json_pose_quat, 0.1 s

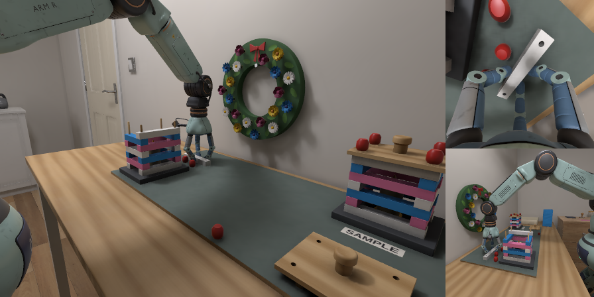R 579 150 25, 1 1 -100, 100 0 1, 28, tips 0 -24 147, 20 12 146, -17 11 147. Base. Camera 53 -525 283, 67 70 -25, 73 -69 1
{"arm": {"position": [0.579, 0.150, 0.025], "rotation": [0.000, 0.708, 0.706, 0.004], "gripper": 0.028, "thumb": [0.000, -0.024, 0.147], "index": [0.020, 0.012, 0.146], "middle": [-0.017, 0.011, 0.147]}, "base": [0.000, 0.000, 0.000]}

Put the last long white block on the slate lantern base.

{"arm": {"position": [0.580, 0.150, 0.042], "rotation": [0.000, 0.722, 0.692, 0.004], "gripper": 0.008, "thumb": [0.000, -0.016, 0.144], "index": [0.012, 0.007, 0.143], "middle": [-0.010, 0.006, 0.143]}}
